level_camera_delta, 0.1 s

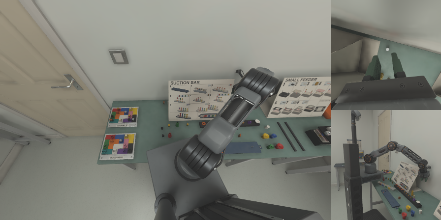R 487 635 577, -18 92 35, 89 0 45, 30. Base. Camera 785, 0 84 54, 100 0 0

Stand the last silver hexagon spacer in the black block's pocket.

R500550500500500500500 B500500500
